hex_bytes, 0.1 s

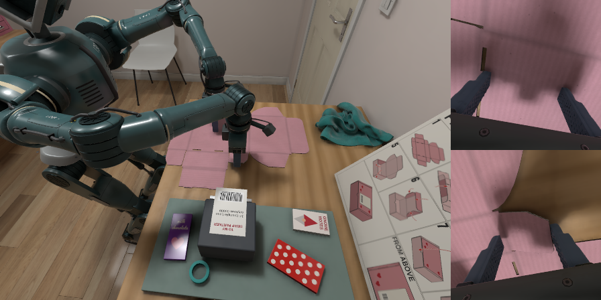R 29 508 442, 1 100 4, -9 4 -99, 63. L -42 524 630, 0 100 0, -8 0 -100, 90. Base. Camera 539, -1 74 67, 100 2 0

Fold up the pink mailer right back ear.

7FE7BC79D80380A7F77628008008008008008002D0800800800
